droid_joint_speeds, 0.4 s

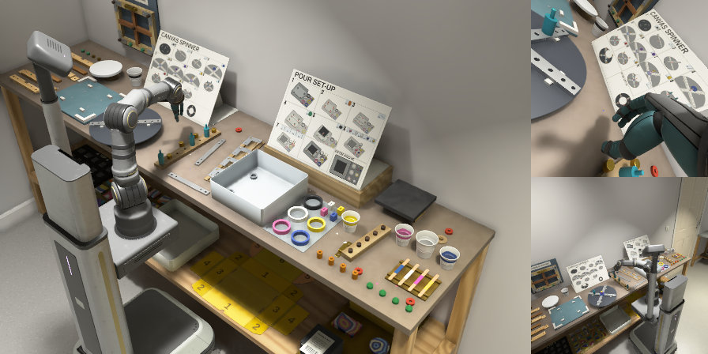R joints -70 6 -52 102 22 39 -28, 474 205 958, 1 0 -100, 82 58 1, 32, tips 12 17 105, 20 62 106, 5 62 105. Torso joints 418. Base. Camera -862 -1423 2248, 60 52 -61, 66 -75 -1

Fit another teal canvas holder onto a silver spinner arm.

[0.15, -0.40, -0.04, 0.36, -0.38, -0.12, 0.10, 0.60, 0.000, 0.000, 0.000, 0.000, 0.000, 0.000, 0.000, 0.000, 0.000, 0.000, 0.000, 0.000, 0.000]
